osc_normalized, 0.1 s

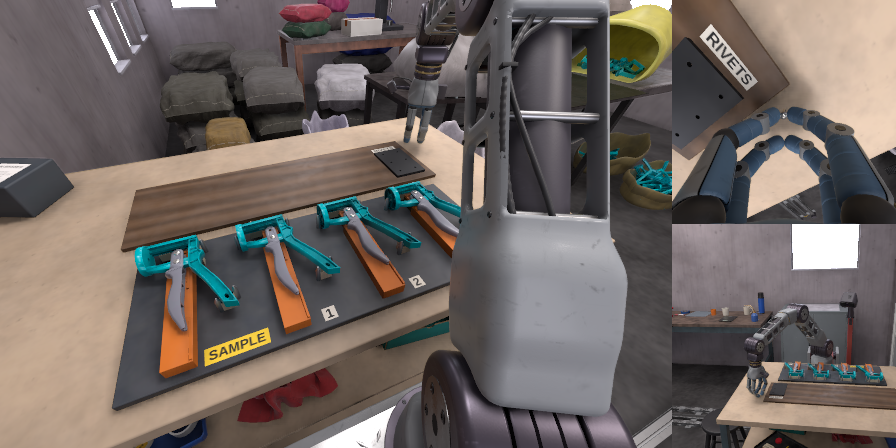R 915 -306 32, 0 0 -100, 81 -58 0, 6, tips 19 -11 147, 18 11 147, -18 8 146, -18 -8 146. Base. Head -22 42. Camera 327 159 359, 69 -27 -68, -37 -93 0

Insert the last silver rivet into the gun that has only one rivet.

[-0.002, 0.001, 0.104, 0.000, 0.000, 0.000, 1.00, 0.000, 0.000, 0.000, 0.000, 0.000, 0.000, 0.000, 0.000, 0.000, 0.000, 0.000, 0.000, 0.000, 0.000, 0.000, 0.000, 0.000]
